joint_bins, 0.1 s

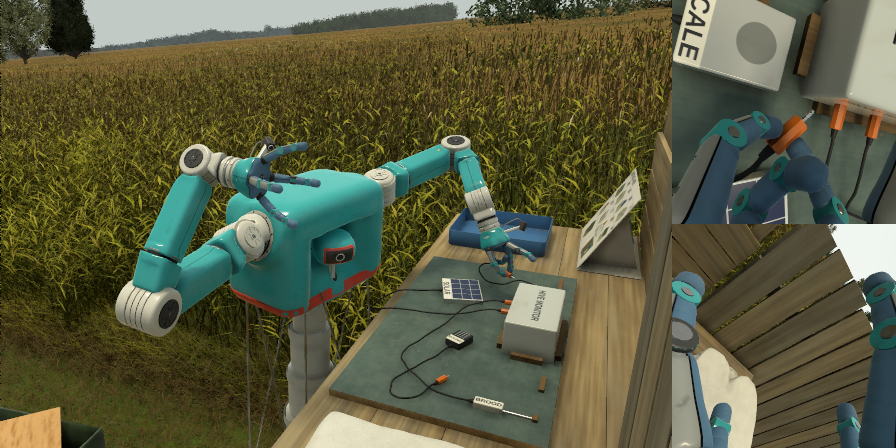R joints 32 78 52 137 -94 89 -61, 316 -372 498, 97 23 -7, 24 -95 18, 126, tips 0 -73 123, 72 0 123, 0 72 123, -72 0 123. L joints 80 95 -84 131 -111 53 54, 441 344 112, 50 -9 -86, 84 -17 51, 67, tips 0 98 106, 11 0 123, 0 17 79, -12 0 123. Torso joints 449. Base. Camera 1024 -1123 783, -60 73 -33, 77 63 0

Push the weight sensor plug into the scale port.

128 128 128 128 128 128 128 255 128 128 128 128 128 128 128 128 128 128 128 128 135 108 128 133 120 152 165 137 128 128 128 128 128 128 128 128 128 128 128 128 127 128 128 128
